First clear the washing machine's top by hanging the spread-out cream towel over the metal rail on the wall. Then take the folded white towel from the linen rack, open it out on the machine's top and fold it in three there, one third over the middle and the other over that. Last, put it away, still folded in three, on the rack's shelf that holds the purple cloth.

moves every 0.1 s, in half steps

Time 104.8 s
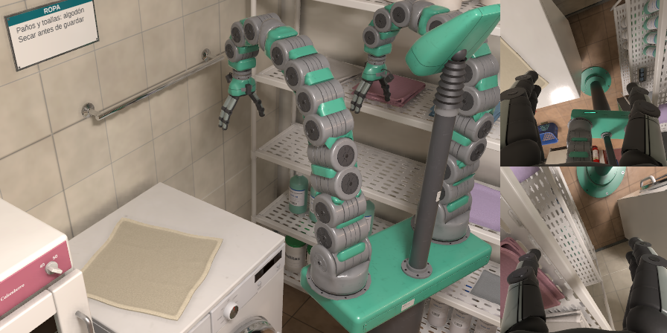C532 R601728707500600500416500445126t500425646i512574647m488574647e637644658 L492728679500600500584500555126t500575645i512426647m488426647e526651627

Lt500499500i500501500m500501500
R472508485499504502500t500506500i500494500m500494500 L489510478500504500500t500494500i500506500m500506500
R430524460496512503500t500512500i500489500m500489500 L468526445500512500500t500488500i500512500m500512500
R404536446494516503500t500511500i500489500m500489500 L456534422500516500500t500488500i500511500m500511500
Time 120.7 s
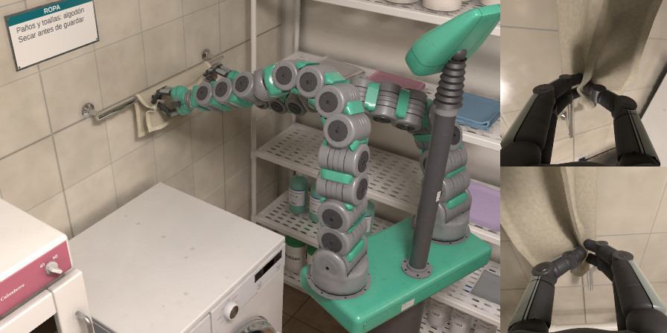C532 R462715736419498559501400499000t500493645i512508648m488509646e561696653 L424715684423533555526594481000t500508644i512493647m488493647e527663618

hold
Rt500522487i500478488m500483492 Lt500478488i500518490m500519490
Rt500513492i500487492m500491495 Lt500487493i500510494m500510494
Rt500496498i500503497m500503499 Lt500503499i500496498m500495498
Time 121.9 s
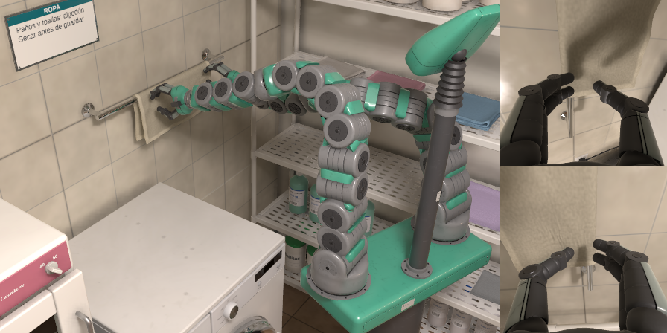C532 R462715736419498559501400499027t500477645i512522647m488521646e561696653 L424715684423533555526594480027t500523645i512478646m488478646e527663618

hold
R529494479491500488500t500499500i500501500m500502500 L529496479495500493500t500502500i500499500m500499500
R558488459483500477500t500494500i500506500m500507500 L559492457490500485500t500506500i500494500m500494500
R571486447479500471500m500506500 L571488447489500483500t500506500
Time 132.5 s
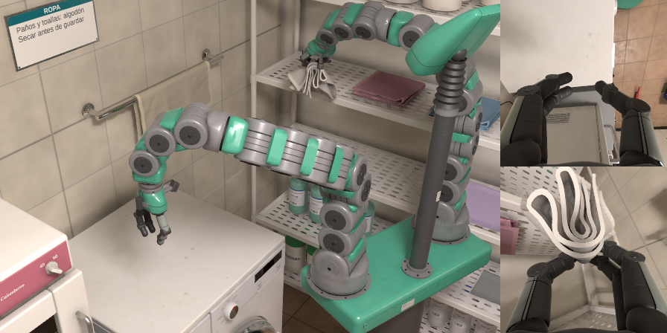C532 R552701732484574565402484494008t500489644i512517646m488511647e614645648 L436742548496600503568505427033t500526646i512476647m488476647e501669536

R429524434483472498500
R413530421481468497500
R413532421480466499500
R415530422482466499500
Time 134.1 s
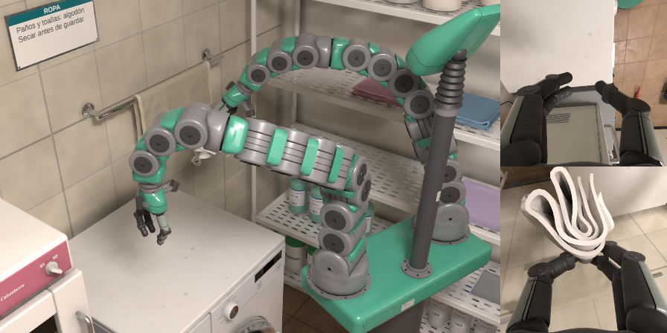C532 R469726671444581518443478421006t500491643i512518646m488510647e573662650 L436742548496600503568505427033t500526646i512476647m488476647e501669536

R397526442510472510500
R395526441509472512500
R395528441509474512500
R399524443511474513500
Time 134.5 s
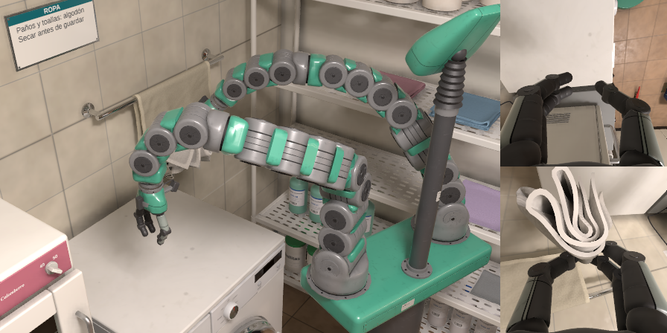C532 R447731658436576511461481410006t500491643i512518646m488510647e557672644 L436742548496600503568505427033t500526646i512476647m488476647e501669536

R399530443512474511500
R399526443511476513500
R404534446511480513500
R422546451509486509500
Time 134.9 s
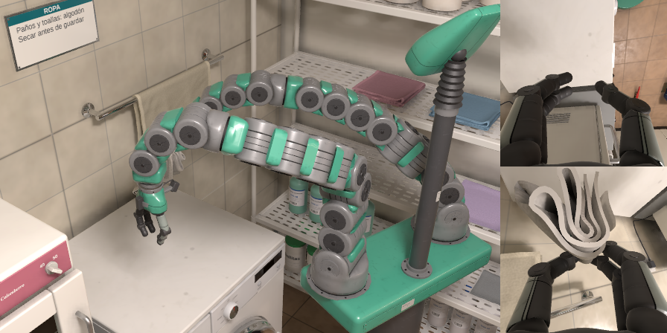C532 R426738646429570506477486404006t500492643i512518646m488510647e540687637 L436742548496600503568505427033t500526646i512476647m488476647e501669536

R437552457505492507500e447570467
R453566461503496504500
R467566464502498501500
R494572474502500496500
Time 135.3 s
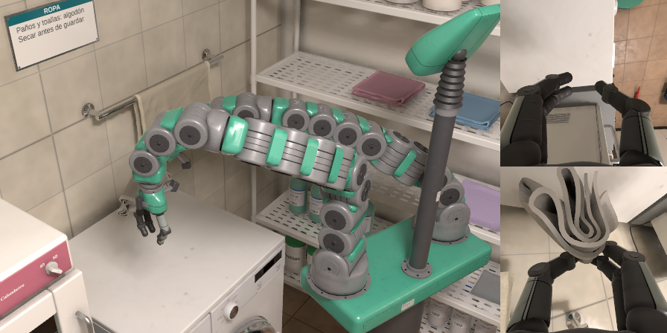C532 R417752637429570506480487403006t500492643i512518646m488510647e530701631 L436742548496600503568505427033t500526646i512476647m488476647e501669536

R519570481500500496500
R537570486499500493500
R548574487501500489500
R550576488501500489500
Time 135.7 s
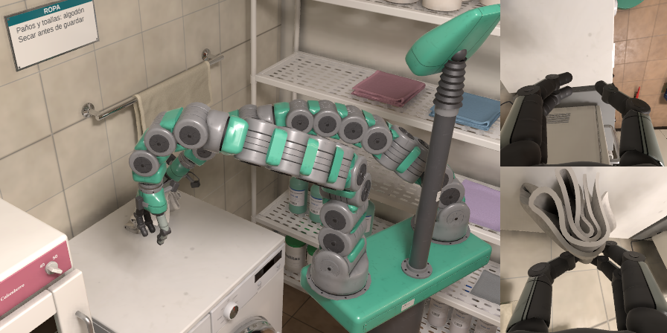C532 R425768634433574507479489403006t500492643i512518646m488510647e533701629 L436742548496600503568505427033t500526646i512476647m488476647e501669536

R550570491499500488500
R556564489500498487500
R558558486501498485500
R560550485501498485500
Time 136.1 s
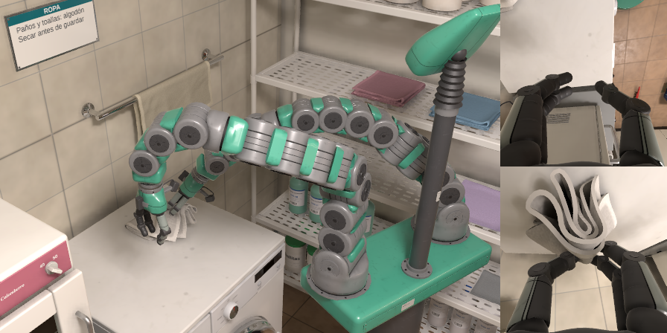C532 R437782631440579507478491403006t500491643i512518646m488510647e536700629 L436742548496600503568505427033t500526646i512476647m488476647e501669536

R565544485500498484500
R566540483498498483500
R567538481499498481500
R569540482501498482500
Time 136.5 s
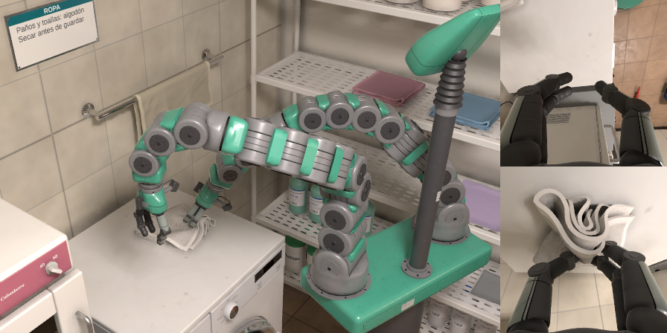C532 R452791628449586505478493403006t500491643i512518646m488510647e541698627 L436742548496600503568505427033t500526646i512476647m488476647e501669536

R562536486500498484500
R539526491499500488500
R514508496
hold
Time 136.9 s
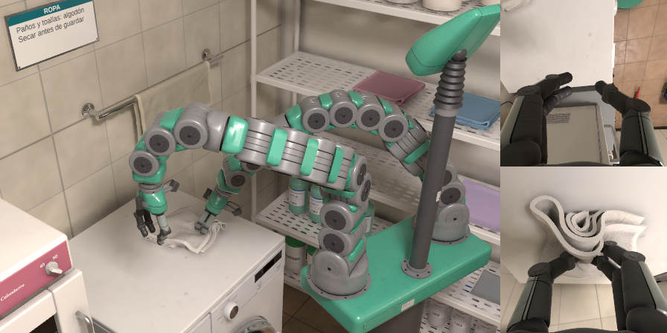C532 R459795626454589505478495403006t500491643i512518646m488510647e543697626 L436742548496600503568505427033t500526646i512476647m488476647e501669536

hold
hold
Rt500513493i500488495m500485492
Rt500495500i500501499m500503498
Rt500478502i500514500m500520499
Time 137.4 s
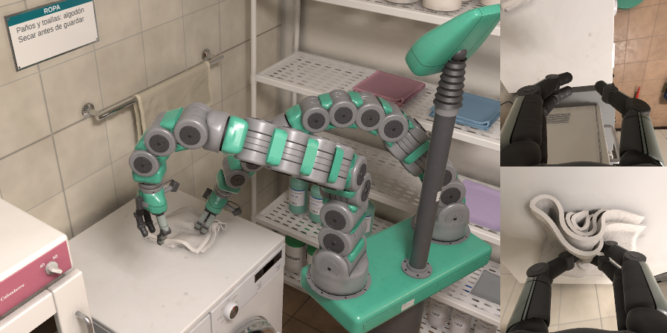C532 R459795626454589505478495403011t500488643i512520646m488512646e543697626 L436742548496600503568505427033t500526646i512476647m488476647e501669536

Rt500474503i500516501m500521500
Rt500475501i500516500m500523500
Rt500482500i500512500m500512500
Rt500493500i500504500m500505500
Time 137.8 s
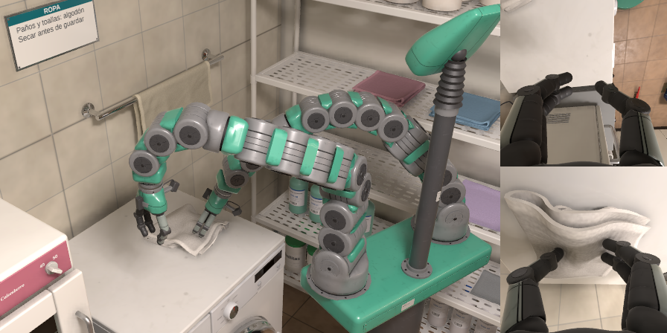C532 R459795626454589505478495403059t500459645i512536646m488535646e543697626 L436742548496600503568505427033t500526646i512476647m488476647e501669536

hold
Rt500508500i500494500m500495500
Rt500516497i500489498m500489498
Rt500522495i500484497m500484497
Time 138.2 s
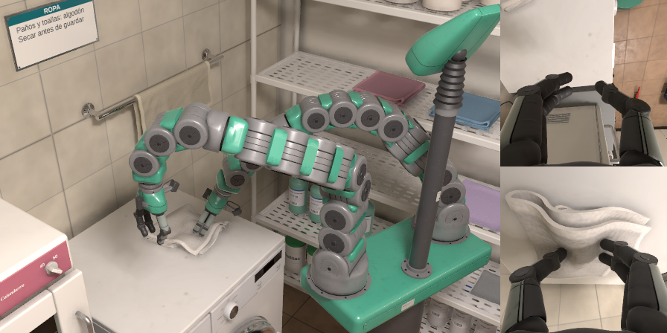C532 R459795626454589505478495403042t500470644i512529645m488528645e543697626 L436742548496600503568505427033t500526646i512476647m488476647e501669536

Rt500517497i500487498m500487498
Rt500507500i500493500m500493500
Rt500500501i500498500m500499500
Rt500493502i500504501m500506501
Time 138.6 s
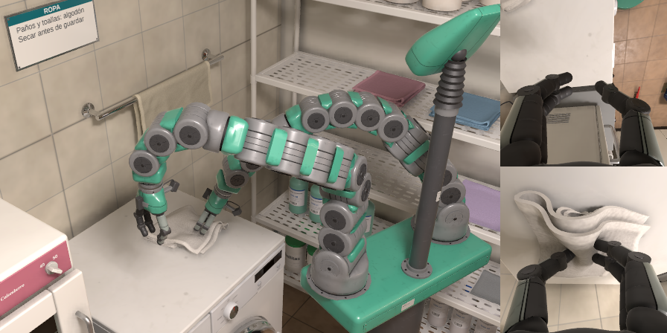C532 R459795626454589505478495403026t500478643i512523645m488520645e543697626 L436742548496600503568505427033t500526646i512476647m488476647e501669536

Rt500487502i500511501m500513501
Rt500486502i500512502m500514502
Rt500489501i500510501
Rt500495501
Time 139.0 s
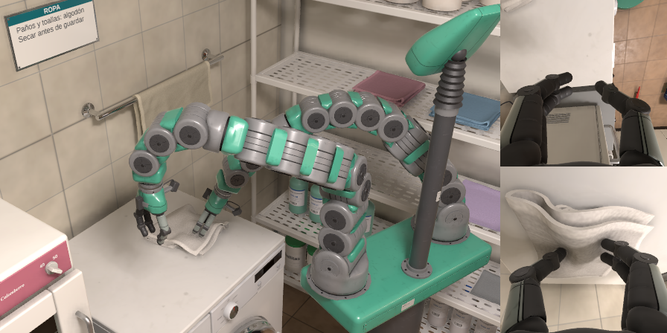C532 R459795626454589505478495403053t500464645i512534647m488534647e543697626 L436742548496600503568505427033t500526646i512476647m488476647e501669536

Rt500498500
Ri500501500
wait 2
R501480498
R504458497
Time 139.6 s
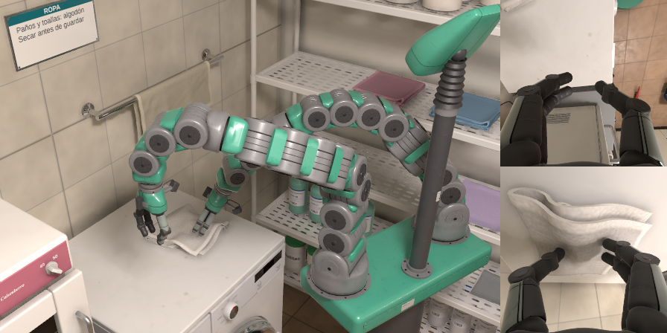C532 R459792626454589505478495403055t500463645i512535647m488535647e543696626 L436742548496600503568505427033t500526646i512476647m488476647e501669536

R504450493
R501454489499504497500
R496466478494510490500
R490478463492516485500
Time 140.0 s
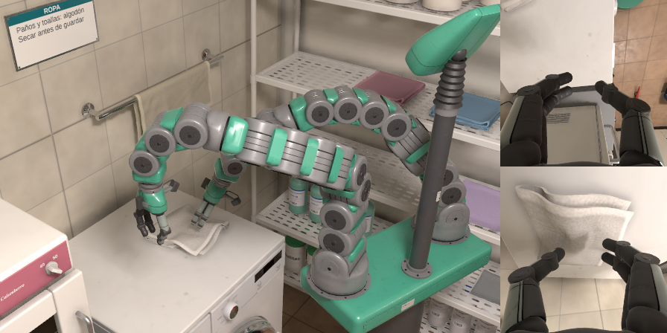C532 R459784622459591505473493404055t500463645i512535647m488535647e545691624 L436742548496600503568505427033t500526646i512476647m488476647e501669536

R485482456492520482500
R487486457492522482500
R492492473495514488500
hold
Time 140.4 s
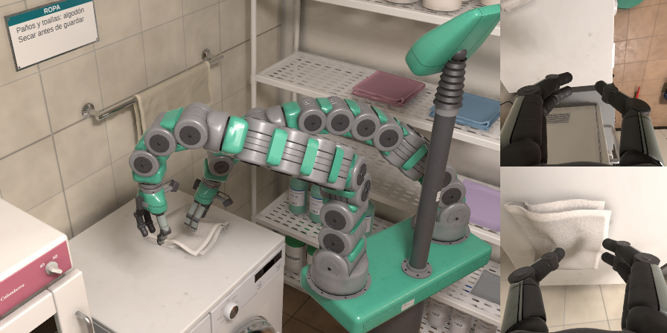C532 R457781615469595505461492408055t500463645i512535647m488535647e539694618 L436742548496600503568505427033t500526646i512476647m488476647e501669536

R500500500
hold
R499502497498504499500t500503500i500497500m500497500
R494508490486526497500t500508500i500492500m500491500
R486514483472552492500t500502500i500499500m500499500
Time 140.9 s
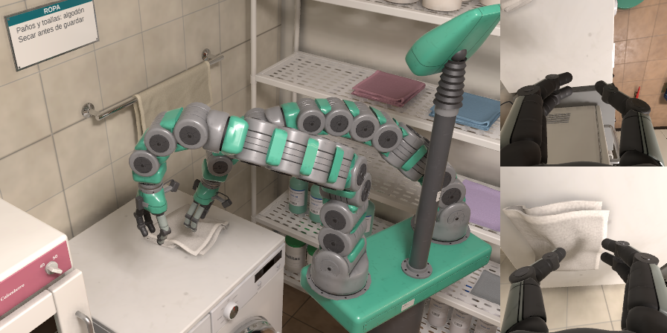C532 R457781614470595504454489412050t500466645i512533647m488532647e538695618 L436742548496600503568505427033t500526646i512476647m488476647e501669536

R482516479470564488500t500507499i500494499m500494499
R481518476470566488500t500502500i500498500m500497500
R480516478471566487500t500505500i500495500m500495500e467552494
R482520479470566484500t500504500i500496500m500496500e464562490
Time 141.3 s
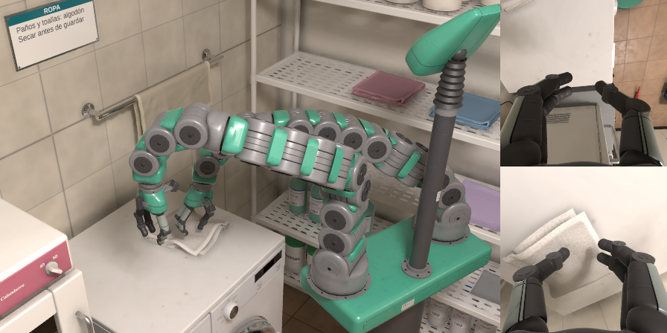C532 R453785609479598494417479448041t500471645i512529646m488527647e530704618 L436742548496600503568505427033t500526646i512476647m488476647e501669536

R483516477473566483500i500497500e464566490
R482518479476566481500t500512497i500491498m500490498e461562502
R483516477480560482500t500502500i500498500m500498500e460558510
R484516483482554483500t500508498i500493498m500494498e462562520 L500500500
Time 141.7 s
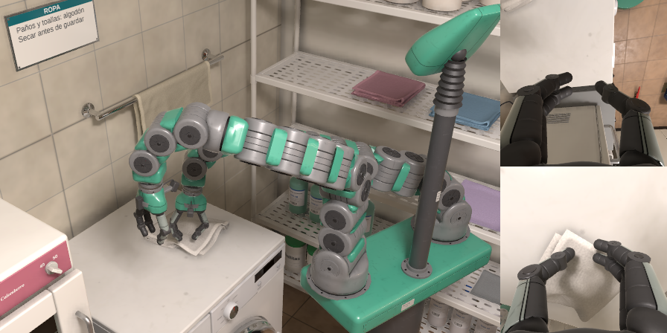C532 R449788604487598485401486497025t500479644i512522646m488521646e522718617 L436742548496600503568505427033t500526646i512476647m488476647e501669536

R488510484485540485500t500495502i500502501m500504501e469558520
R495506493492520494500
R499504497496506498500 L500500500
R498498499
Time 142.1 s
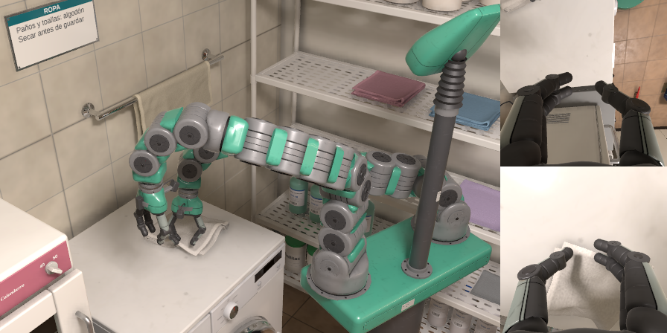C532 R448790602490598481402493516032t500475646i512523646m488524647e518725620 L436742548496600503568505427033t500526646i512476647m488476647e501669536

Ri500501500
hold
R500502500500500500500
R504518500500508500500e509490487
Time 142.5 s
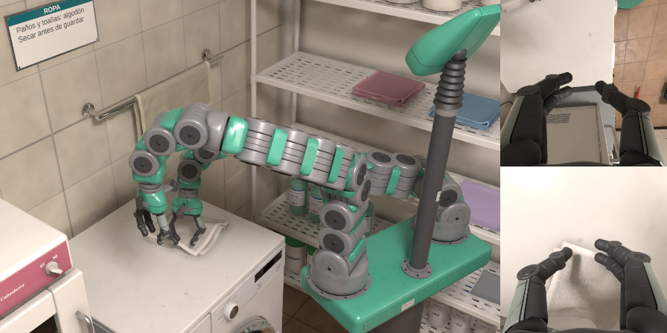C532 R448790602489597480402493517033t500474646i512524646m488524647e518725620 L436742548496600503568505427033t500526646i512476647m488476647e501669536

R511534501500514500500e518476483
R515542501501514498500
R510534503502510501500 L500500500
R503528499
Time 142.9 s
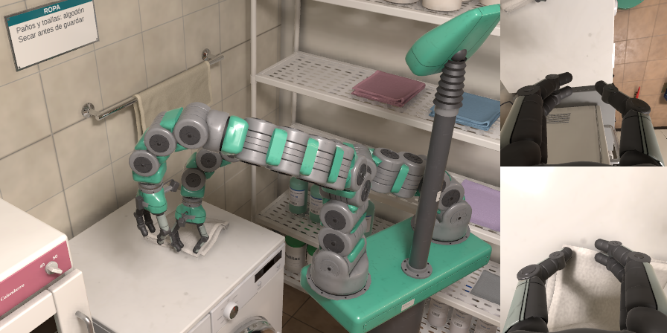C532 R450798602488598482404493525033t500474646i512524646m488524647e521722618 L436742548496600503568505427033t500526646i512476647m488476647e501669536

R502526501
R499516502500500500500
hold
R500508500
hold
Rt500502500i500498500m500499500
R500506500t500505500i500495500m500496500
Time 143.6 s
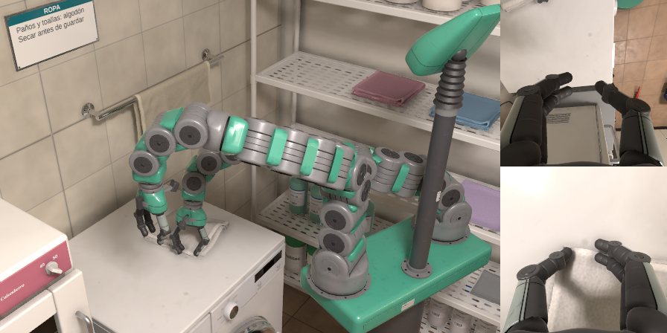C532 R450800602488598482404493525033t500475646i512524646m488524646e521722618 L436742548496600503568505427033t500526646i512476647m488476647e501669536

R500504500
R499502502t500505500i500495500
Rt500505500i500495500m500496500
Rt500505500i500495500m500496500
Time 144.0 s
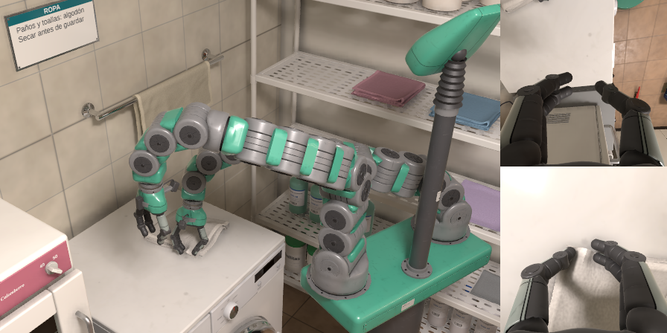C532 R450800602488598482404493525022t500481645i512518646m488521646e521722618 L436742548496600503568505427033t500526646i512476647m488476647e501669536

Rt500505500i500495500m500496500
Rt500505500i500495500m500496500
Rt500505500i500495500m500496500
Rt500505500i500495500m500496500
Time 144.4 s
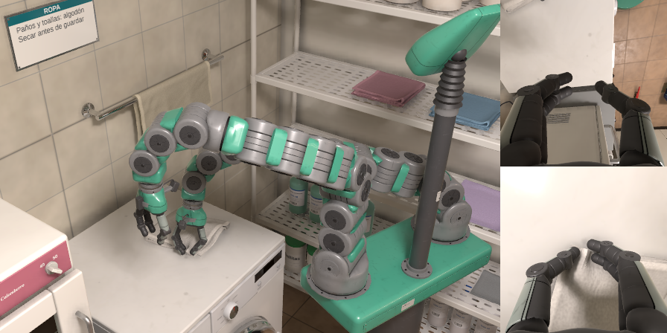C532 R450800603488598482404493525012t500487645i512512647m488518646e521722618 L436742548496600503568505427033t500526646i512476647m488476647e501669536

Rt500505500i500495500m500496500
Rt500505500i500495500m500496500
Rt500505500i500495500m500496500
Rt500505500i500495500m500496500
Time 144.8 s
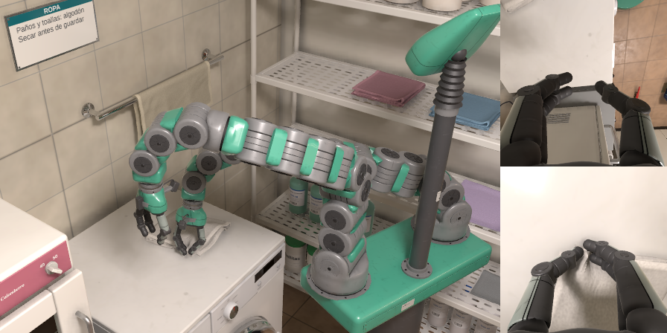C532 R450800603488598482404493525002t500492646i512507647m488516646e521722618 L436742548496600503568505427033t500526646i512476647m488476647e501669536

Rt500505500i500495500m500495500
Rt500506500i500495500
Rm500495500
Rt500505498i500496499m500496499
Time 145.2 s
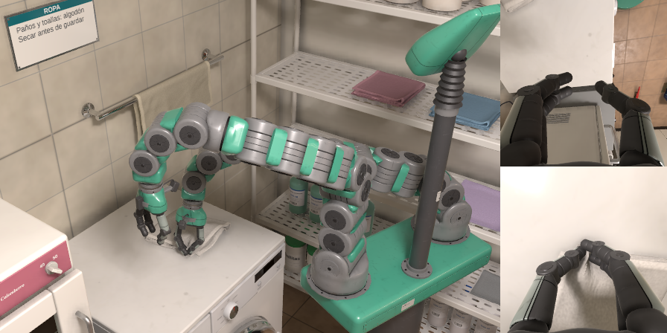C532 R450800603488598482404493525000t500496647i512503648m488514647e521722618 L436742548496600503568505427033t500526646i512476647m488476647e501669536

Rt500515492i500488494m500488495
R500502500t500523486i500481490m500481492
R498486504t500525484i500479488m500479491
R498464508
R498452512
